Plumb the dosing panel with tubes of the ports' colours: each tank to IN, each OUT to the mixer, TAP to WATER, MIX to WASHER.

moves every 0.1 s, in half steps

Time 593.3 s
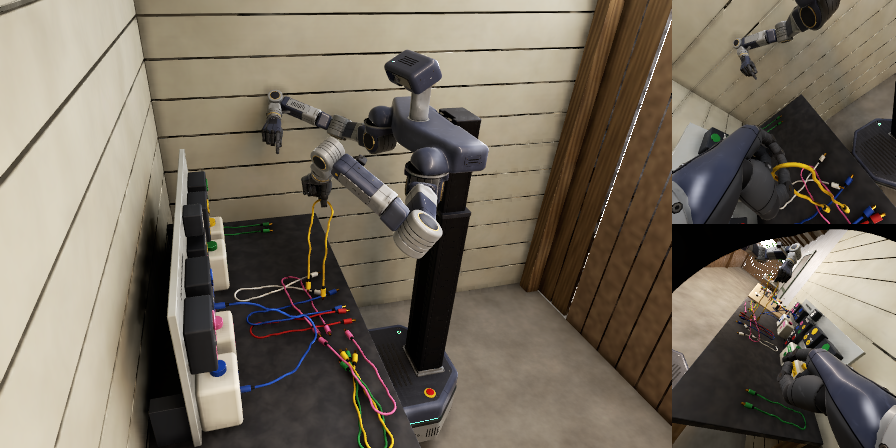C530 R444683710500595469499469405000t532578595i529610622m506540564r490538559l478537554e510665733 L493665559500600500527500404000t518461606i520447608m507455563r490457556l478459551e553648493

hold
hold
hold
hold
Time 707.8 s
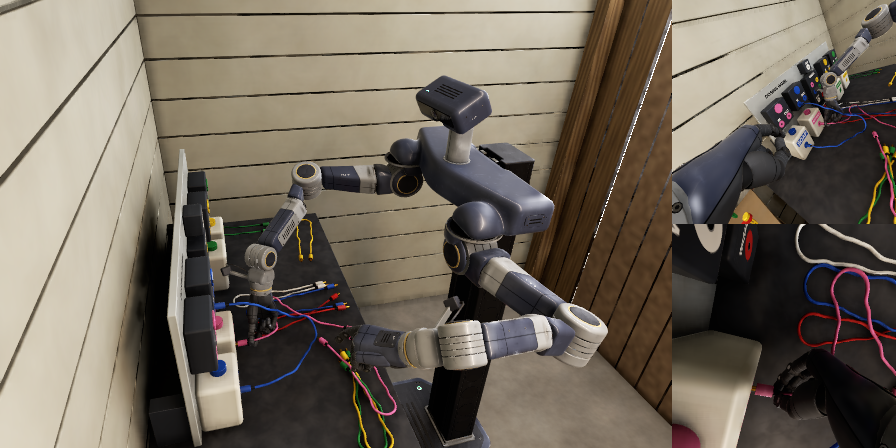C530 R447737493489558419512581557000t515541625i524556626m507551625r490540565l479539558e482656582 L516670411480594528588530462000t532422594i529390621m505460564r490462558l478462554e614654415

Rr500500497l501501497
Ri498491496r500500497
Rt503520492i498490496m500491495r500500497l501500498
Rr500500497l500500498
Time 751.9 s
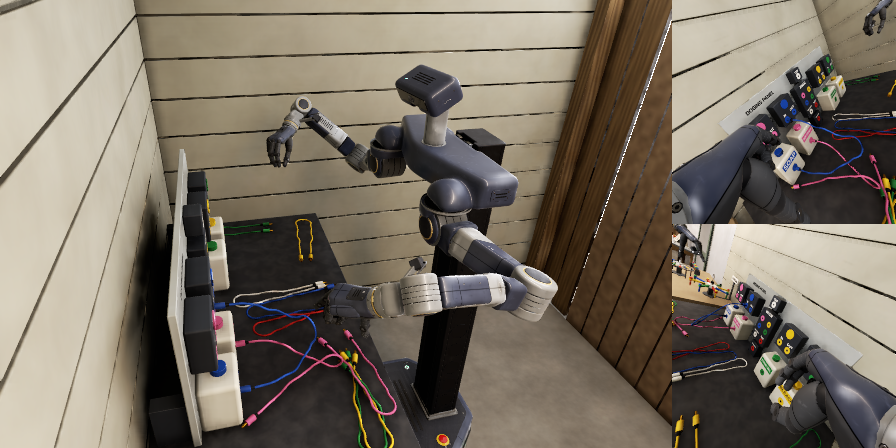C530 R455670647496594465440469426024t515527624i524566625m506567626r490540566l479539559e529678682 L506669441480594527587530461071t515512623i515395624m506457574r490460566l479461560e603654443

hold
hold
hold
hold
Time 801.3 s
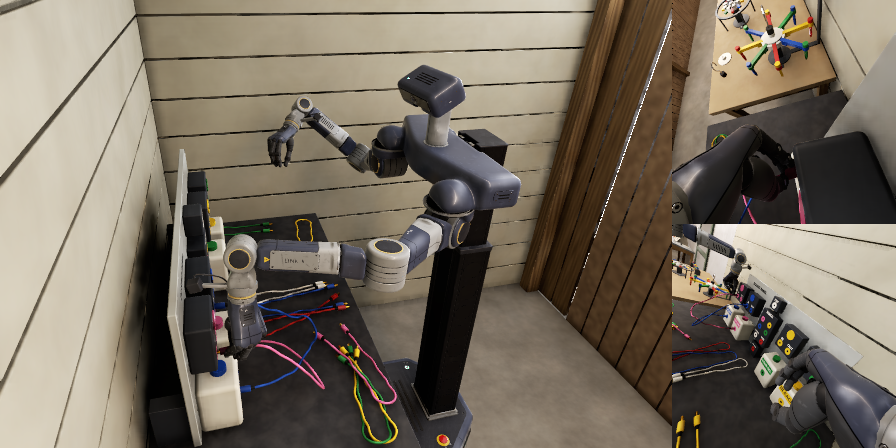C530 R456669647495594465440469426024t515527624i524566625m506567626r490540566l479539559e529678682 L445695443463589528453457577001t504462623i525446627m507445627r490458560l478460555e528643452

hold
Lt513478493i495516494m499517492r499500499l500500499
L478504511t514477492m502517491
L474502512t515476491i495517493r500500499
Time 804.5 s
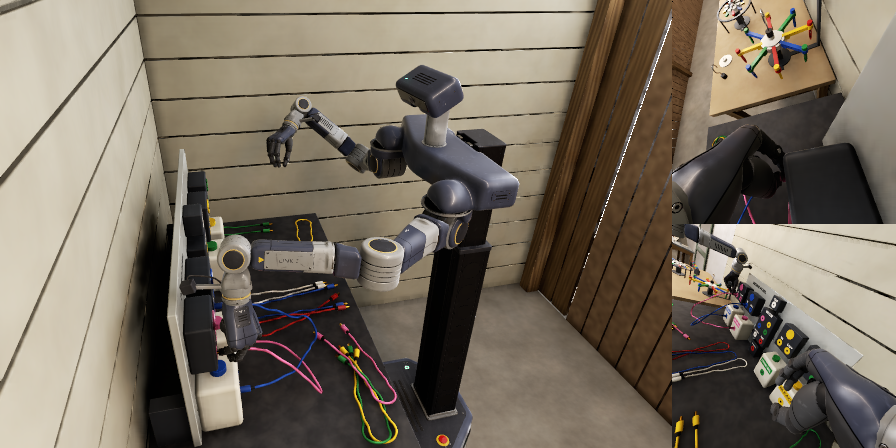C530 R455670647496594465440470426024t515527624i524566625m506567626r490540566l479539559e529678682 L443694441464589527452457576000t498454620i524454624m508442629r490458559l479460554e526642454

L513502510502502499500t514493500m498514494
L511502509t503497499i501500500m499505498r500500499
L504502507500500500500t494499498i502497501m500497501r500499499
L500504506t492502498i502495502m500494501
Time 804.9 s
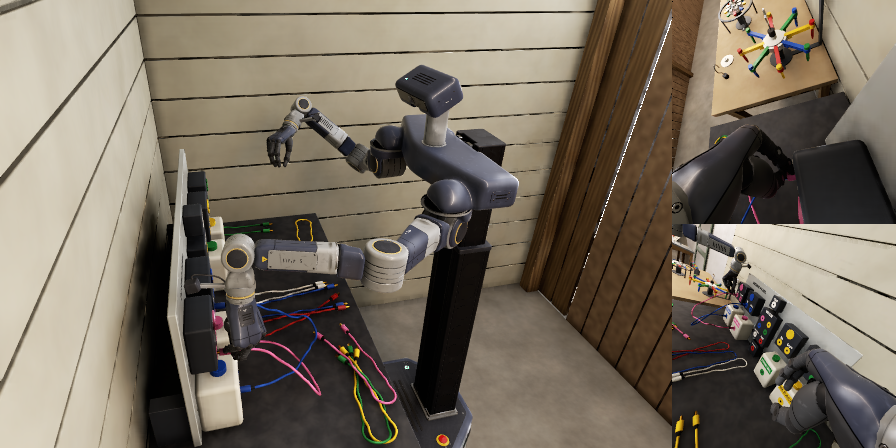C530 R455670647496594465440470426024t515527624i524566625m506567626r490540566l479539559e530678682 L445694442465589527452458577000t501454620i523456624m507444629r490458559l479460554e528642452

Lt494504499i501494502m500494501
Lt498505500i502492502m500494500
Lt506513503i501480501m500491498r500501503l500500502
Lt512513504i500475499m499493497r500502503l500500503
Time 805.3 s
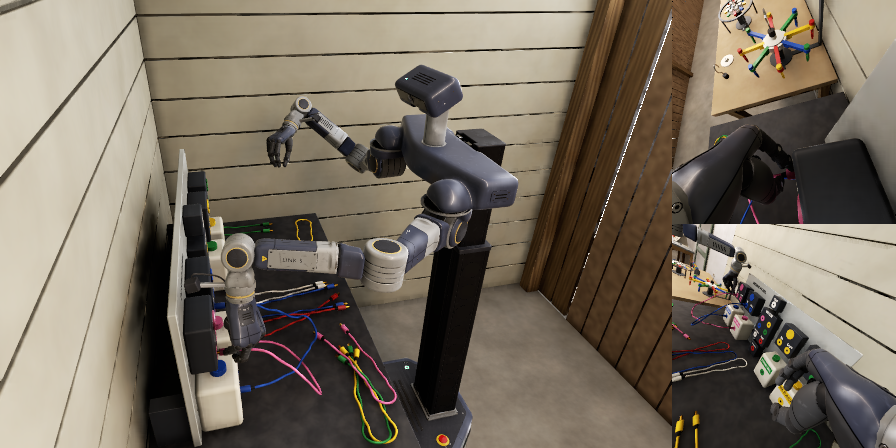C530 R455670647496594465440470426024t515527624i524566625m506567626r490540566l479539559e530678682 L445694442464589527452457577008t501464621i524445626m507435628r490458561l479460555e528642452

Lt513510503i499478497m499497497r500502504
Lt510505502i499490499m500501498r500501503
Lt506502501i500501502m500502499l500500502
L510500502498506504500i501505502r500500502
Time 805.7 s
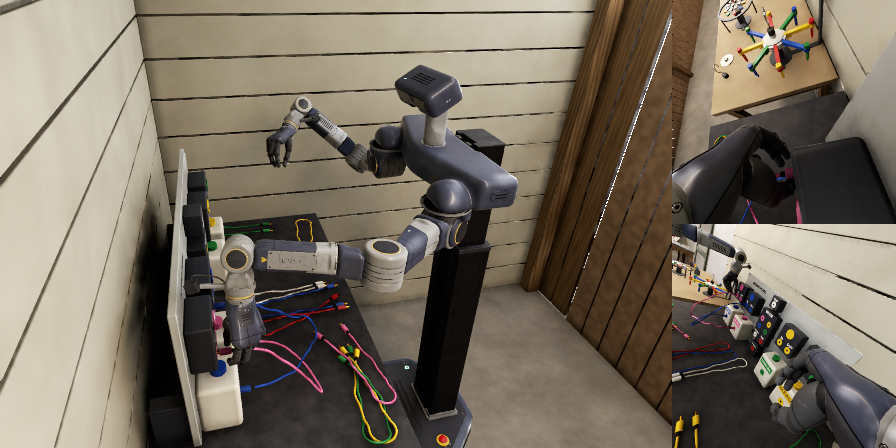C530 R455670647496594465440470426024t515527624i524566625m506567626r490540566l479539559e530678682 L445694442465589528452457577024t513471624i523431625m506434626r490460564l478460558e528643452

L518500506495512507500t502499500i500499501m500502500r500500502l501501502
L523502509494516508500i500504500m500502500e536494477
L523502509495520510500t502493499i500502500m500503499
L515504508497516508500t501498500i500502500m500502500
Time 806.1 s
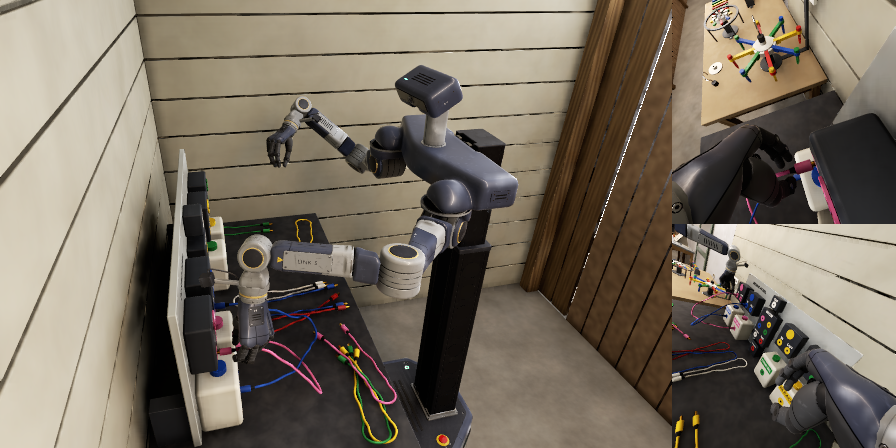C530 R455670647496594465440470426024t515527624i524566625m506567626r490540566l479539559e530678682 L449695444463588529465458584017t515468624i524435625m506437625r490460566l479461559e536642447

L504504505498508504500t501496499i500502499m500503499
L500502503498502501500t501487496i499508498m500508497r500499498l500500498
Lt500499500i500501500m500501500r500499500l500501500
Lt501492498i499504499m500504499r500500499l500500499
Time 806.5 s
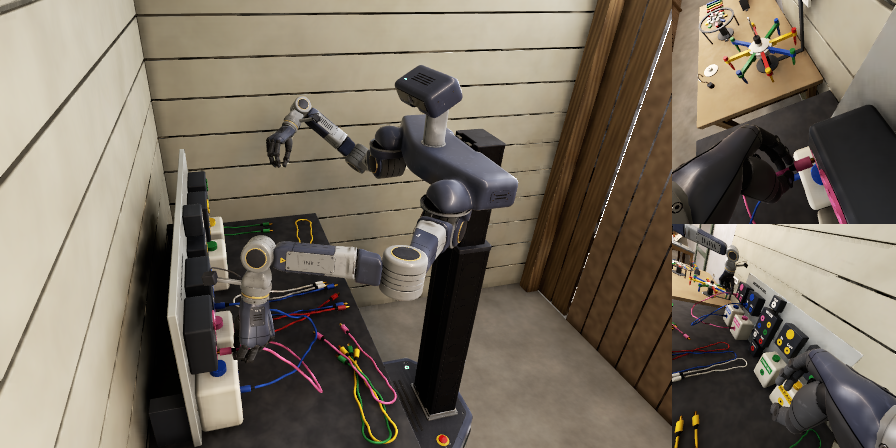C530 R455670647496594465440470426024t515527624i524566625m506567626r490540566l479539559e530678682 L449695445462588528467459585008t516462623i523439625m506440624r490459565l479461558e538642446

Lt499504502i501499501m500500501r500500501l500500501
Lt499501502i501502501m500503501l500500501
Lt499501502m500503501
L502500499t500497500i500504500m500504500
Lt500495500i500506500m500506500
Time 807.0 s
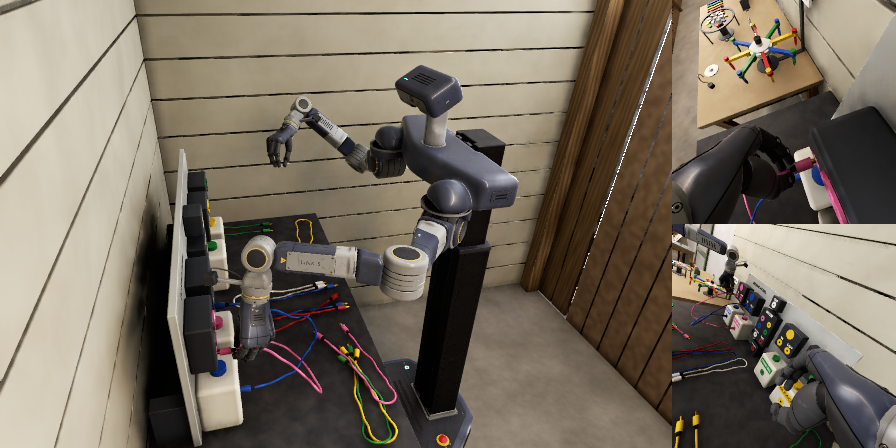C530 R455670647496594465440470426024t515527624i524566625m506567626r490540566l479539559e530678682 L449695444462588528467459585006t515463625i524441625m507443626r490459566l479461559e538642446

Lt500494500
Li500505500m500506500
Lt500493498i499503499m499504498
Lt502480493i498509497m499511495r500500498l500500498
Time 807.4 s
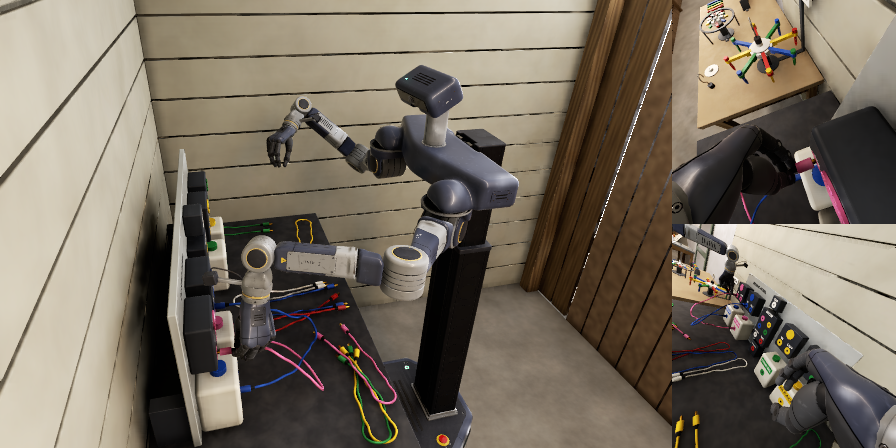C530 R455670647496594465440470426024t515527624i524566625m506567626r490540566l479539559e529678682 L449695444462588528467459585003t515463626i524445626m507445627r490459566l479461559e538642446

Lt503469486i496514494m498516491r500500497l501500497
Lt504464483i496517493m498518490
Lr500500497l501499497
Lr500500497
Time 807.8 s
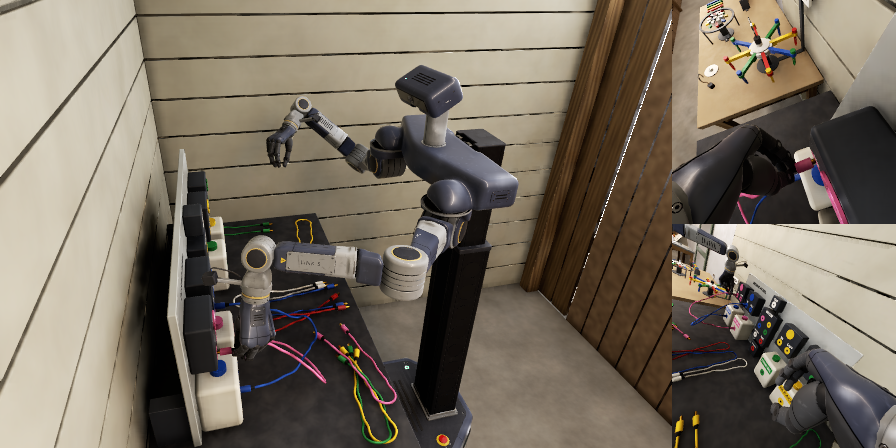C530 R455670647496594465440470426024t515527624i524566625m506567626r490540566l479539559e529678682 L449695444462588528467459585000t515461625i524446626m507446626r490460563l479461556e538642446

Ll500499498
Lr500500497l500500498
Ll500500498
Lr500499497l500499498
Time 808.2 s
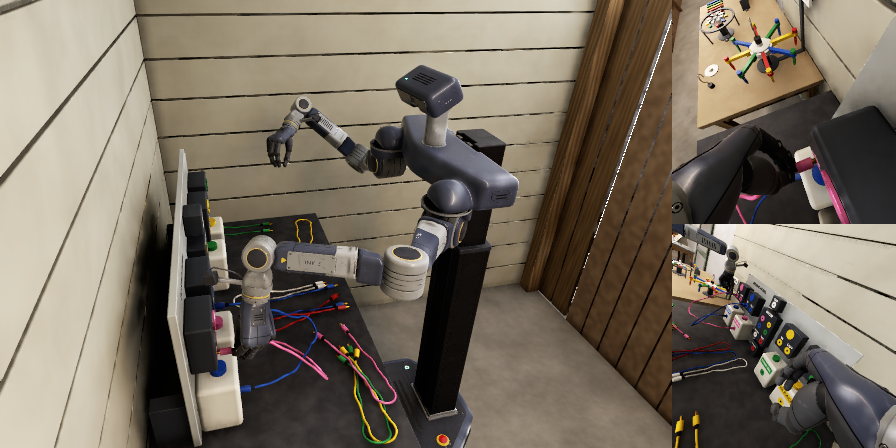C530 R455670647496594465440470426024t515527624i524566625m506567626r490540566l479539559e529678682 L449695444462588528467459585000t515461625i525446626m509446626r490460559l479460553e538642446

Ll500499498
Lr500499498
L496500501t505458476i494520490m496520488r500499498l500499499
L490500501t506456475i494521490m496521488
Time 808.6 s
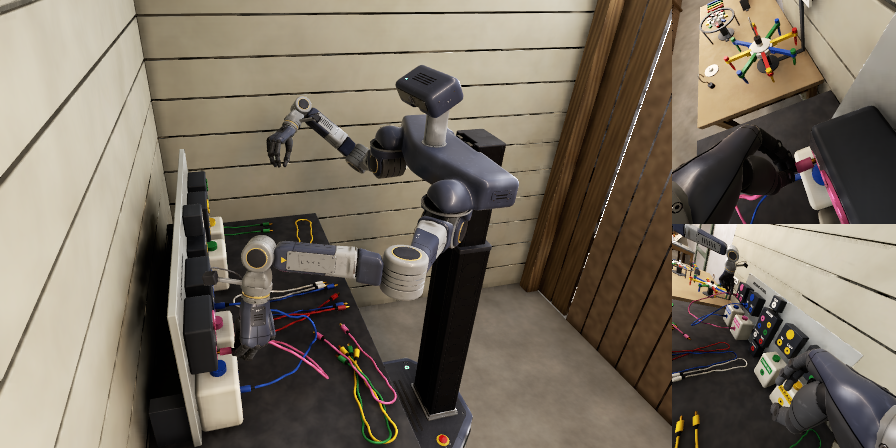C530 R455670647496594465440470426024t515527624i524566625m506567626r490540566l479539559e529678682 L449695444462588528467459585000t515461625i524446626m507446626r490458556l478459551e537642446

L483498502t506456474i494521489m496522487r499499499
L477498501i495522489r499499499
L477500501
L479500500
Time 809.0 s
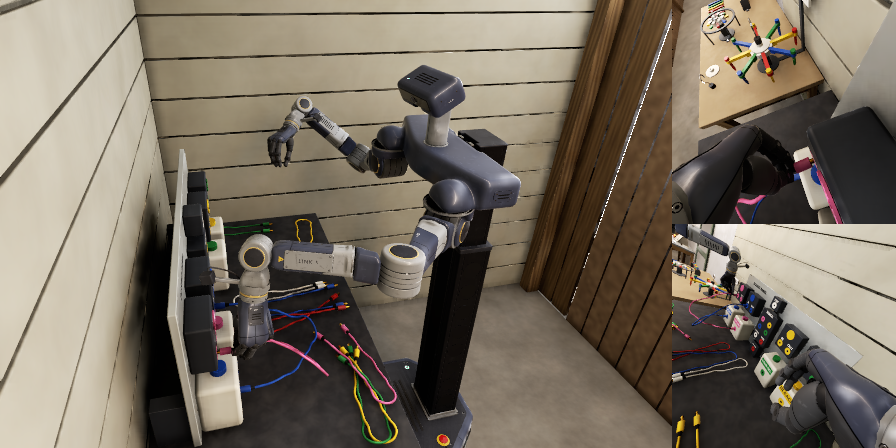C530 R456670647496594465440469426024t515527624i524566625m506567626r490540566l479539559e529678682 L448695445463589528467459585000t514461625i523445626m506446626r490457556l478458551e535643448

hold
hold
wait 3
L473500502t508453471i495524487m498523485
L467500502t509451468i495526486m498524484
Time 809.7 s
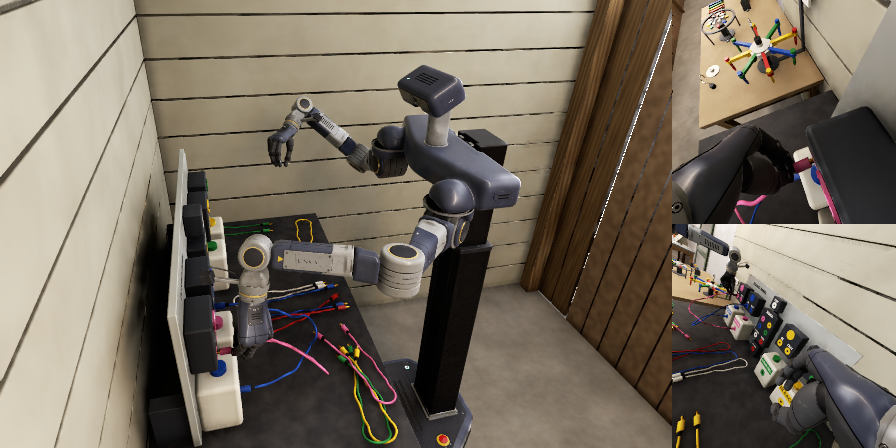C530 R456670647495594465440469426024t515527624i524566625m506567626r490540566l479539559e529678682 L448695445463589528466459585000t514461625i523445626m506447626r490457556l478458551e534643448

L460500503
L456500504t509452469i495525487
L457502502t508456474i495523489m498522487
Lt507460478i496521490m499519488r500500501
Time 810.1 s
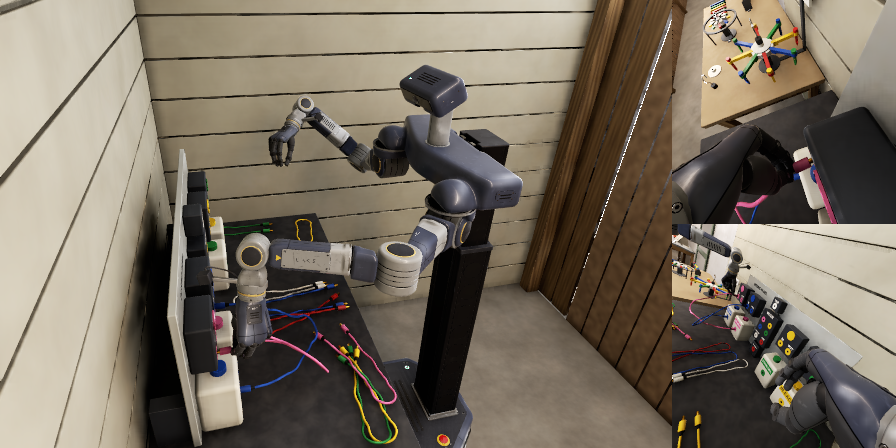C530 R457669647495593465440469426024t515527624i524566625m506567626r490540566l479539559e529678682 L448695445464589528465459585000t513460625i523445626m506447626r490457556l478458551e533643449

Lt506465483i497518492m499517491l501500501
Lt505470486i497515493m499515492r500500502l501501501
Lt504475490i498513495m500512494r500501502l501501502
Lt505481493i501511496m501509496r500501502l500501502
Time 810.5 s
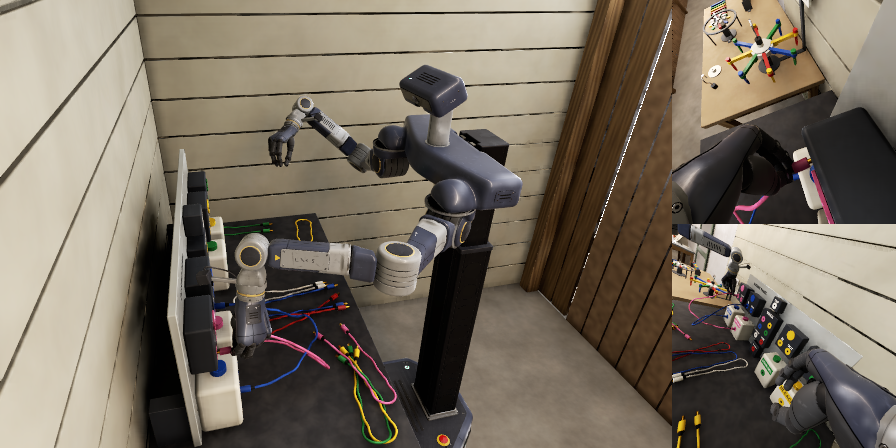C530 R456669647495594465440469426024t515527624i524566625m506567626r490540566l479539559e529678682 L448695445465589528465460585000t512460625i522444626m504447626r490458558l479459552e532643449

L460502503t504483494i500510497m501509496r500501502l500501502
Lt503481493m499509496r500500502l500501502
Li499511496
Lt504479492m500510495r500500501
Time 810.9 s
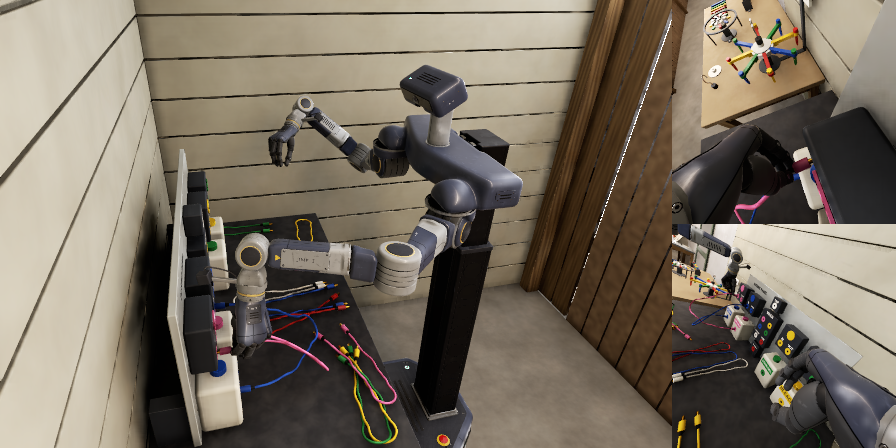C530 R457669647495594465440469426024t515527624i524566625m506567626r490540566l479539559e529678682 L448695445465589528465460585000t513461625i522444626m506447626r490459560l478460555e532643449

Lt504478492i499512496
Lt504477491m500511495
Lt504475490i499513495m500512494
L459502504t504476490m499511494
L457502505t503482493i500510496m499508496
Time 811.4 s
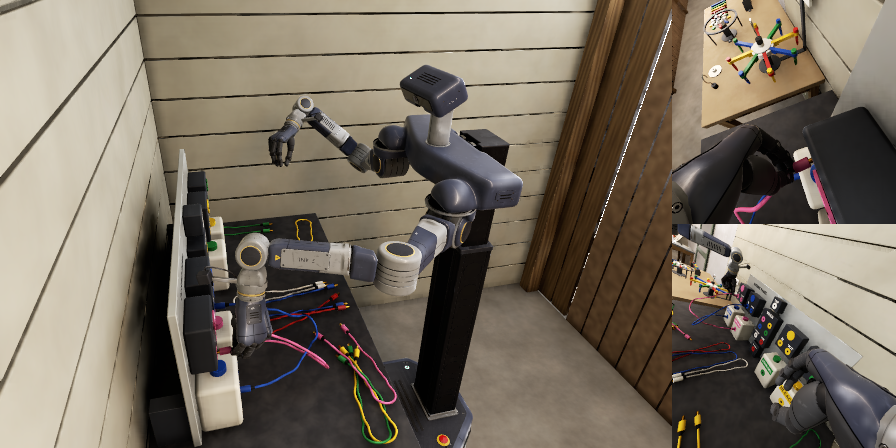C530 R457669647495594465440469426024t515527624i524566625m506567626r490540566l479539559e529678682 L448695445465589528465460584000t513461625i523444626m506447626r490459561l478460555e532643449

L456502506t502488496i500507497m499506497
L457502511i500507498m500506498r500500501l501500501
L455500512t503487496
L455500512t502486496i500509498m500507497
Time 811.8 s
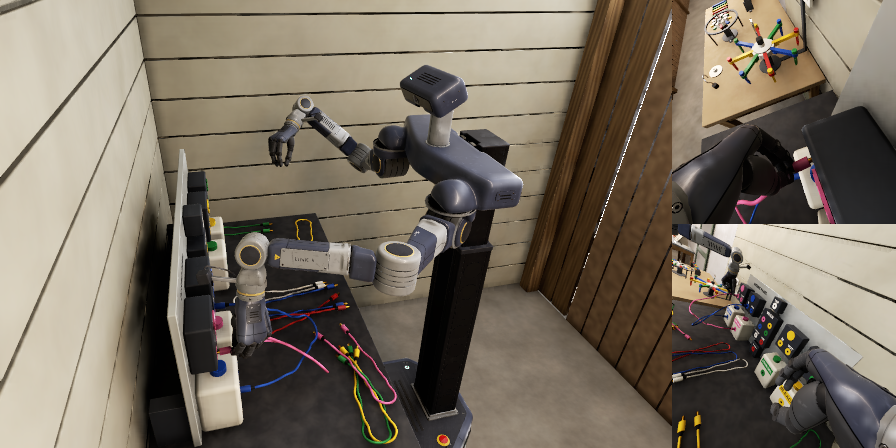C530 R457669647495594465440469426024t515527624i524566625m506567626r490540566l479539559e529678682 L448695445465589528464460584001t514461625i523444626m506446626r490459562l479460556e532643449

Lt503484495i500509497m500508497
L455502512t503483494i500510496m500509496
L455502512t502488496i500508497m499507497
Lt502489496
Lt502488496
L452502512t502486496m500508497
L451500513t503485495i500510497
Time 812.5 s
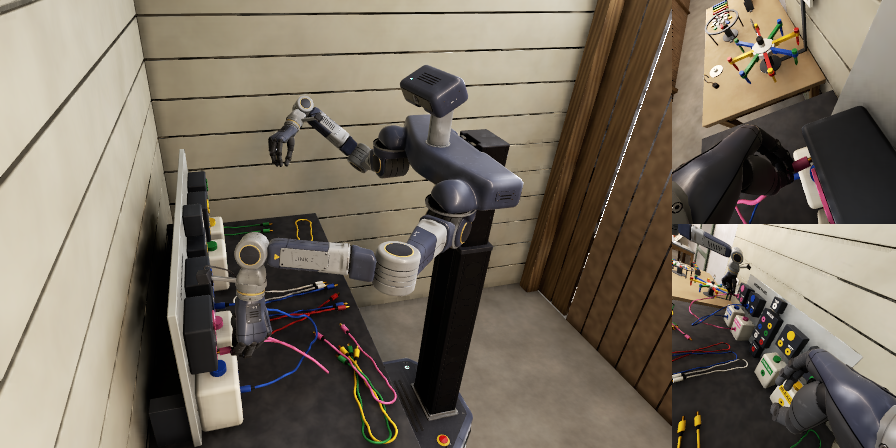C530 R457669647495594465440469426024t515527624i524566625m506567626r490540566l479539559e529678682 L448695445465589527464460584001t513460625i522443626m506446626r490459562l479460556e531643450

L448500513t503484494m500509496
L448498510t503483494i500511497
L448500510t503482493i499512496m500510495
L450504509t503481493
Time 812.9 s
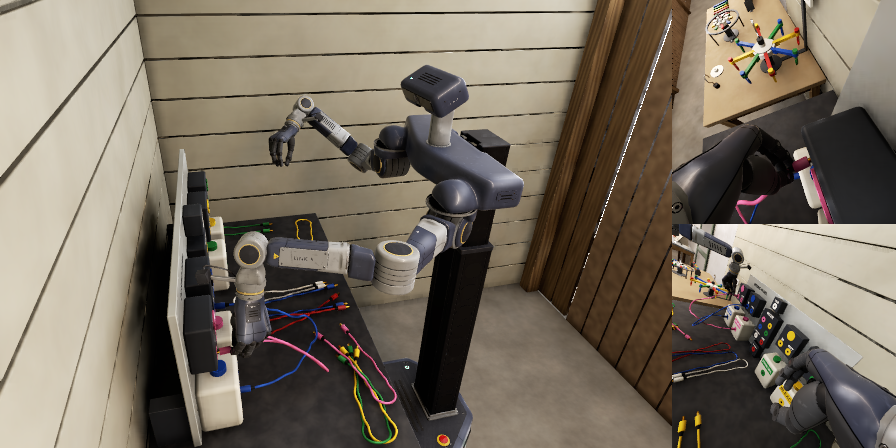C530 R457669647495594465440469426024t515527624i524566625m506567626r490540566l479539559e529678682 L447694445465590527464460584001t514460625i522443626m506446626r490459562l479460556e531643450

L448506510t503483494i500511496m500509496
L449506512t502489496i501508497m499507497
L448506513t502487496i501509497
L448504516t502486495i500510497m499508497
L448500516t503485495m500509497
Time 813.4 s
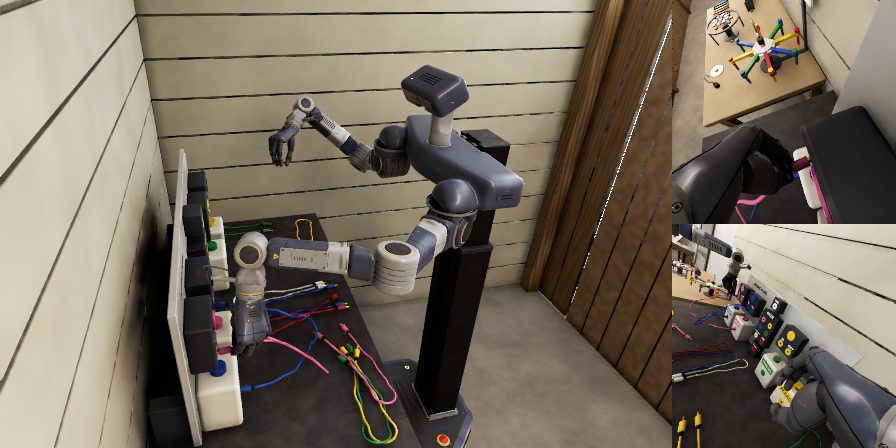C530 R457669647495594465440469426024t515527624i524566625m506567626r490540566l479539559e529678682 L447694445465590527464460584001t513460625i522442626m506445626r490459562l479460556e531643450

L448498513t503484494i500511496m500510496
L449500512t503483494i500512496
Lt503482493
Lt503480493i499513496m500511495
L449502512t503479492i499514496r500500499l500500499
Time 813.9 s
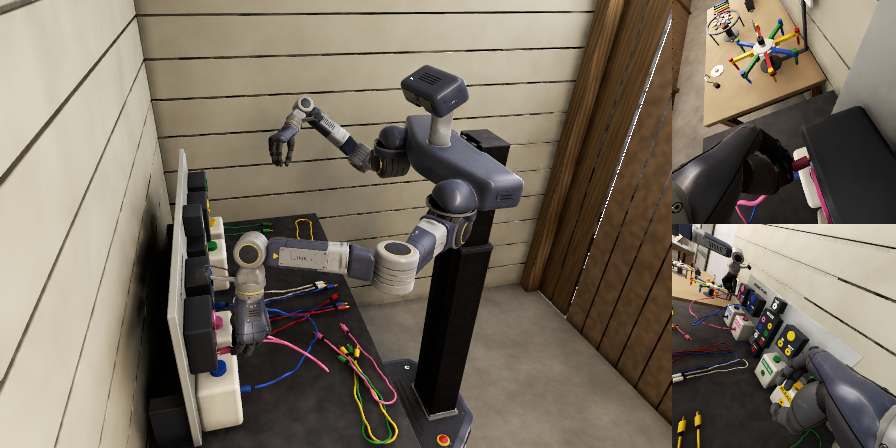C530 R457669647495594465440469426024t515527624i524566625m506567626r490540566l479539559e529678682 L447694445465590527464460584001t514460625i522442626m506445626r490459562l479460556e530643450

L449504512i499514495m499512494
Lt503480492i500514495m499511495
Lt502486495i500511496m499509496
Lt502488496i501509497m500508497r500500501
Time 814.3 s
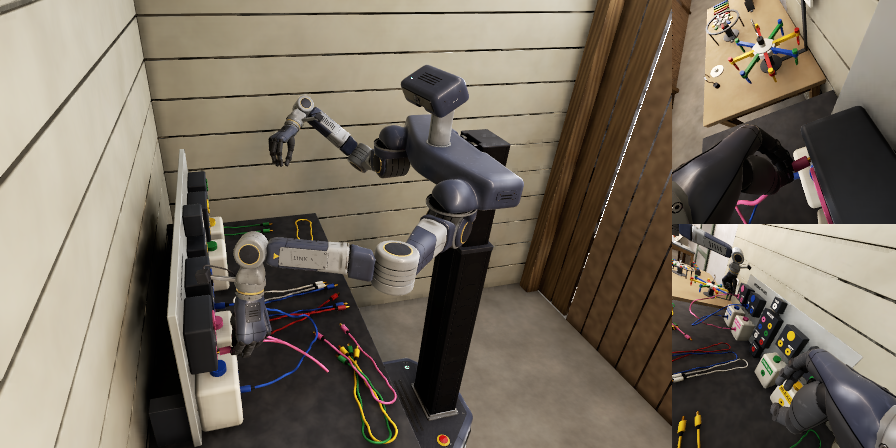C530 R457669647495594465440469426024t515527624i524566625m506567626r490540566l479539559e529678682 L447694445465590527464460584001t514460625i522442626m507445626r490459561l478460555e531643450

Lt502487496i500510497l501500501
Lt502486495i500511497m499509497
Lt502485494m499509496
L450504509t503483494i500512496m499510496
L451504508i500512496e492494507
L453502506t503481493i500512496m500511495
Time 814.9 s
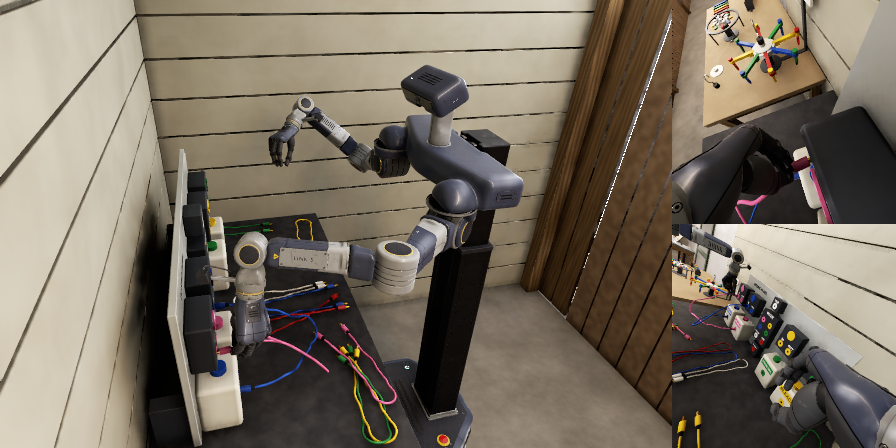C530 R457669647495594465440469426024t515527624i524566625m506567626r490540566l479539559e529678682 L447694445465590527464460584001t513460625i522443626m506446626r490459562l479460556e531643450

L454502505t503480492i499513496r500500499l500500499
L454502502t503478491i499513495m499512494
Lt503477491i499514495
L456504501t504476490m499512494
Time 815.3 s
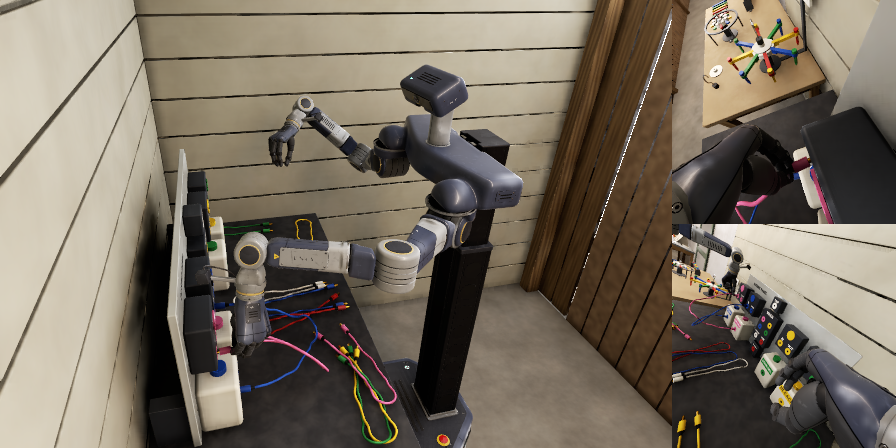C530 R457669647495594465440469426024t515527624i524566625m506567626r490540566l479539559e529678682 L447694445465589528464460584001t513460625i522443626m505446626r490459561l479460555e531642450

L457504500t504475490i499515495m500513494r500500499
L457502500t504474489i499515494m500514493l500499499
Lt504473488
Lt504472488i498516494m498514493
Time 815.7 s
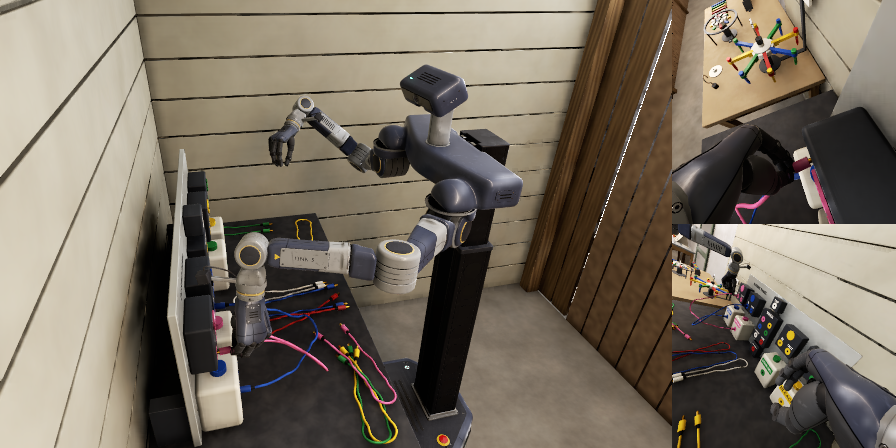C530 R457669648495593465440469426024t515527624i524566625m506567626r490540566l479539559e529678682 L448694445465589528465460584000t514460625i523444626m508447626r490459560l478460554e532642450

Lt504471487
Lt504470486i498517493m496515492r500500499
Lt505469486i498518493
Lt505468484i498518492m497516491r500499499
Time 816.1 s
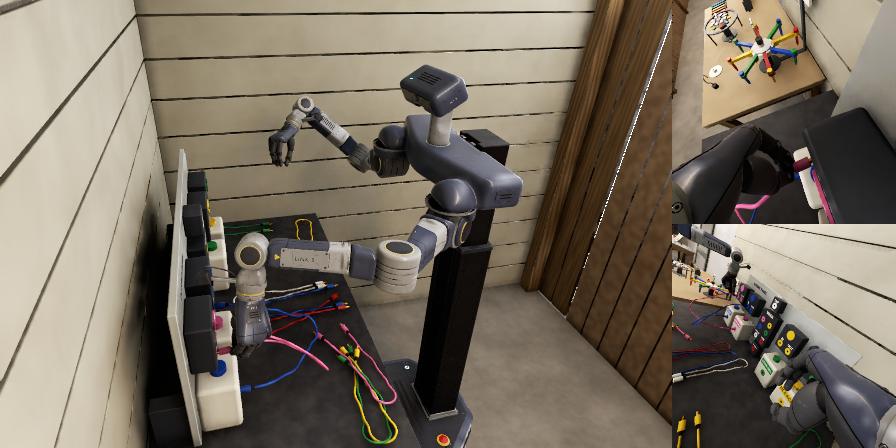C530 R457669647495593465440469426024t515527624i524566625m506567626r490540566l479539559e529678682 L448694445465589528465460584000t515460625i524444626m509447626r490459559l478459554e532642450

Lt504466484i496518492l501500499
Lt504465483i496519492m496517491
Lt505468485i497517493m498516491
Lt506470486i499517493m500515492
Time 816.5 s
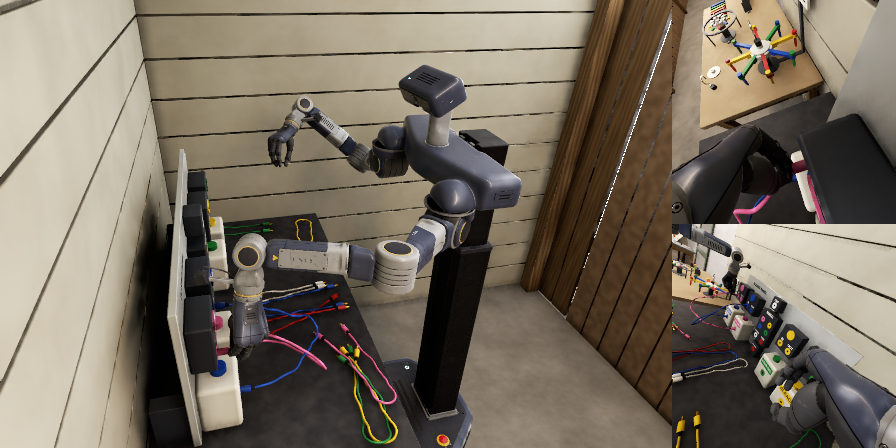C530 R456669647495594465440469426024t515527624i524566625m506567626r490540566l479539559e529678682 L446694444464589528465460585000t512459625i521444626m506446626r490458559l479460553e532642450

Lt505476490i500515495m499513494
Lt503481493i499511496m499510495l500500501
Lt504487496i500508497m503508497r500501501
Lt503489497i500506498m502507498r500501502l500501502
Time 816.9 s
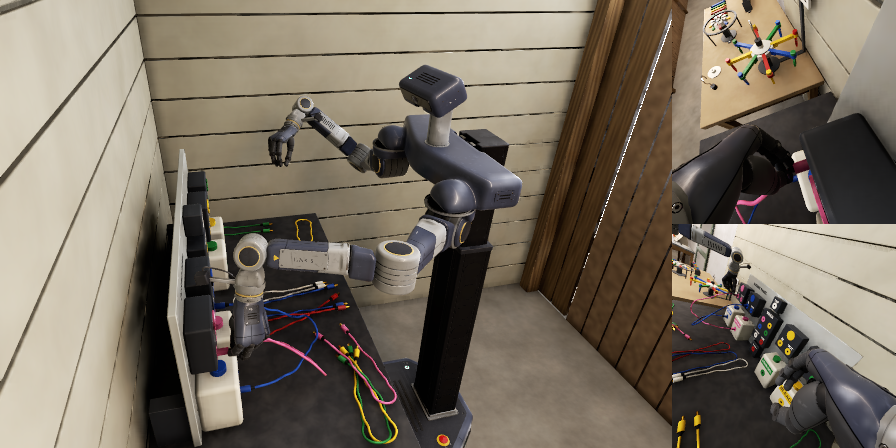C530 R456669647495594465440469426024t515527624i524566625m506567626r490540566l479539559e529678682 L447694444464589528465460585000t513460625i523444626m505445626r490458559l479460554e532642450

Lm500507497r500501503l500501502
Lm500507497
L464504507
hold
L464504504
L466504503
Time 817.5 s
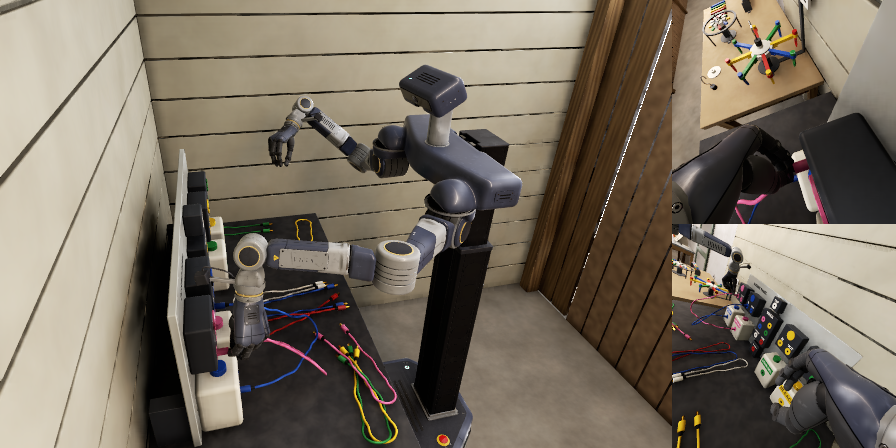C530 R456669647495594465440469426024t515527624i524566625m506567626r490540566l479539559e529678682 L447694444464589528465460585001t513460625i523444626m506445626r490459562l478461556e532642450

L466504500
L467506499
L467504499
L467504499
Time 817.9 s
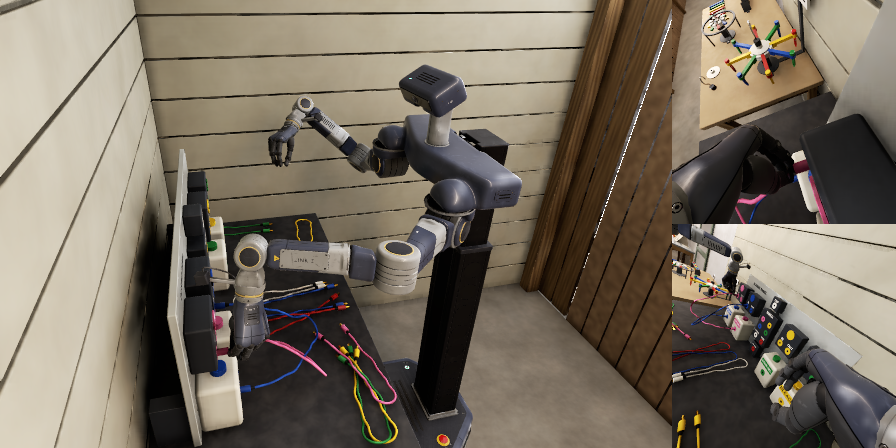C530 R456669648495594465440469426024t515527624i524566625m506567626r490540566l479539559e529678682 L447694443464589528466459585001t513460625i523444626m506445626r490459562l478461556e532642449

hold
hold
L476504500
L484502500500502503500
L496500501
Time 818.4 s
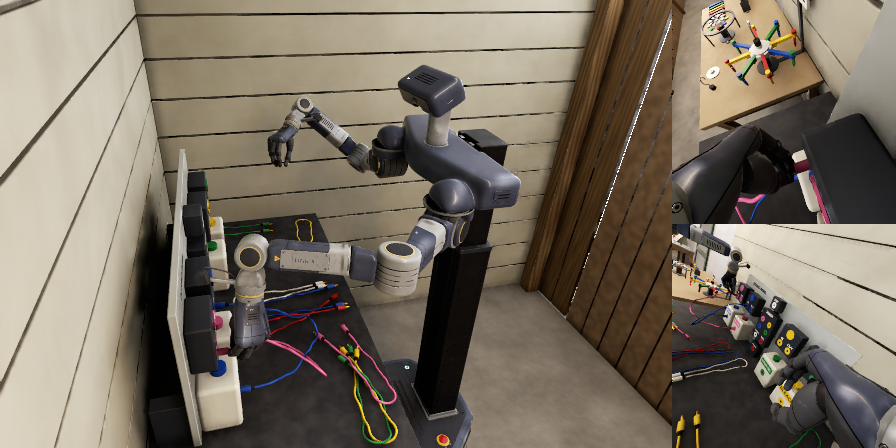C530 R456670647495594465440469426024t515527624i524566625m506567626r490540566l479539559e529678682 L447694443464589528466459585001t514461625i524444626m506445626r490459562l478461556e533642449

L504500502500500500500t502489496r500500501l501500501
L504498502t502494498i499503499m500503498r500500502l501500502
L503498503t501497498i499502499m500502498l500500502
Lt501508499i500492499m500491499r500500502l500500502
